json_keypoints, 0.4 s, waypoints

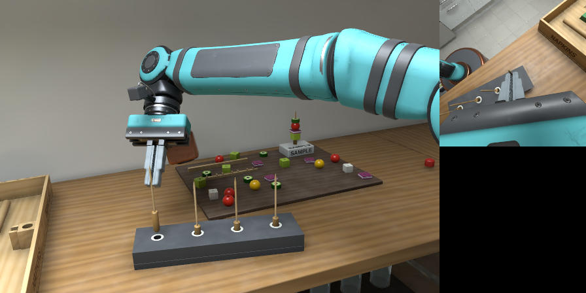R 455 581 148, -63 12 -76, 19 98 0, 3. Base. Camera -182 475 419, 95 -3 -32, -4 -100 -5
{"arm": {"points": [530.5, 566.3, 239.4, 452.4, 569.4, 147.6, 456.6, 592.0, 147.7]}, "base": [0.0, 0.0, 0.000]}

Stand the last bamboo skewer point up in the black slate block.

{"arm": {"points": [531.1, 566.3, 234.4, 452.6, 568.0, 142.6, 457.5, 593.6, 142.7]}}
